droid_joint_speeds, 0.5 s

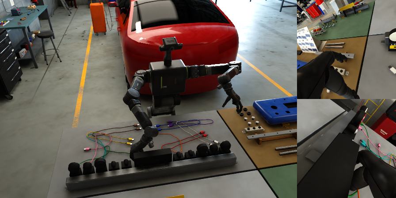R joints 96 22 -123 51 -103 81 -55, 639 -340 45, 12 1 -99, 0 -100 -1, 12, tips 14 31 124, 23 58 125, 6 58 125, -11 43 56, -22 42 51. L joints 123 75 -108 121 -113 86 -93, 440 370 215, 8 -11 -99, -77 -64 0, 96, tips 15 12 123, 24 -105 124, 6 -106 125, -10 -40 66, -21 -39 60. Torso joints 303. Base. Camera 1670 -391 1191, -83 11 -55, 15 99 -3

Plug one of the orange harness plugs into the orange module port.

[0.00, 0.00, 0.01, -0.01, 0.01, 0.00, -0.03, 1.00, 0.000, 0.000, 0.000, 0.000, 0.000, 0.000, 0.000, 0.000, 0.000, 0.000, 0.000, 0.000, 0.000, 0.000, 0.000, 0.00, 0.00, 0.00, 0.00, 0.00, 0.00, 0.00, 0.00, 0.000, 0.000, 0.000, 0.000, 0.000, 0.000, 0.000, 0.000, 0.000, 0.000, 0.000, 0.000, 0.000, 0.000, 0.000, 0.000, 0.000, 0.000, 0.000]
